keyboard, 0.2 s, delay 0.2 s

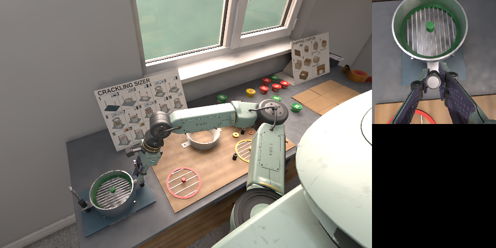R -177 644 397, -39 90 -18, -41 0 91, 17. Base. Camera 736, 0 69 73, 100 0 0

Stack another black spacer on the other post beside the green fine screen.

> x6
